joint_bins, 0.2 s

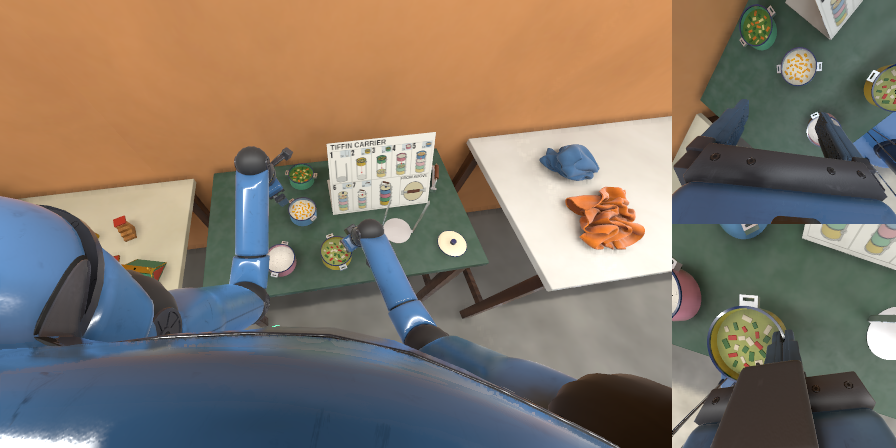R joints -29 10 77 7 -66 -21, 499 48 108, 25 28 -93, 75 -66 0, 5. L joints 10 11 110 0 -100 126, 547 302 293, 35 7 -94, -64 -72 -29, 94. Torso joints 817. Base. Camera 96 13 965, 48 10 -87, 20 -98 0

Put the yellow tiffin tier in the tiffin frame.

126 106 163 111 119 177 0 128 129 127 128 128 128 255 128 128 128 128
